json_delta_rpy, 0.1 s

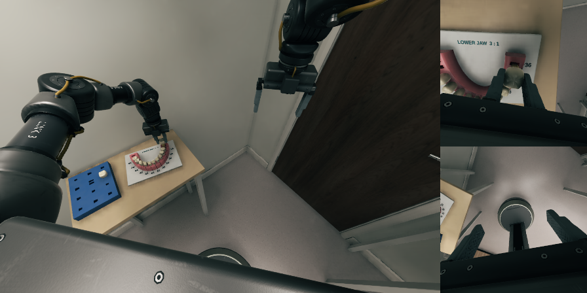R 521 -85 422, 0 0 -100, 0 -100 0, 110. L 607 411 92, -1 1 -100, 42 -91 -1, 30. Base. Camera 126 13 702, 63 11 -77, 18 -98 0

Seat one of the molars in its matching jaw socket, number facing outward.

{"left": {"position": {"x": -1.1, "y": 0.9, "z": -1.1}, "grip": 0.25}}
